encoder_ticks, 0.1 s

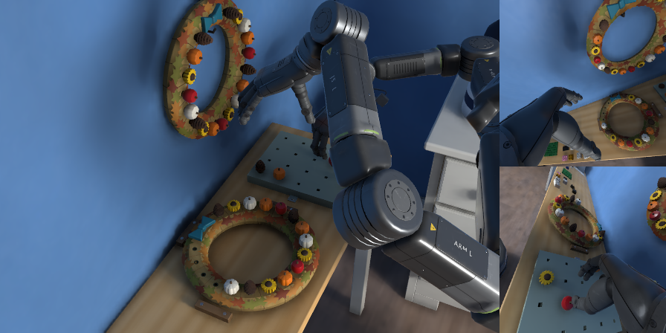R joints 66 86 -62 106 109 -56 -38, 437 -380 104, 0 0 -100, 64 77 0, 39, tips 15 20 125, 23 74 125, 6 73 125, -10 40 66, -21 39 60. L joints 137 9 -79 71 88 -101 62, 500 -13 482, 0 0 -100, -100 0 0, 96, tips 15 12 123, 21 -106 124, 4 -106 125, -13 -107 122, -28 -104 102. Torso joints 196. Base. Camera 315 853 1139, 21 -72 -66, -97 -23 -5
2804,3030,1347,3255,3286,1407,1615,39,15,20,125,23,74,125,6,73,125,-10,40,66,-21,39,60,3606,2153,1151,2856,3048,894,2751,96,15,12,123,21,-106,124,4,-106,125,-13,-107,122,-28,-104,102,196,0,0,2048

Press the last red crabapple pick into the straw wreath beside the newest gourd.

2774,3054,1333,3227,3327,1429,1539,39,15,20,125,24,75,125,6,73,125,-10,40,66,-21,39,59,3606,2153,1151,2856,3048,894,2750,96,15,12,123,21,-106,124,4,-106,125,-13,-107,122,-28,-104,102,196,0,0,2048
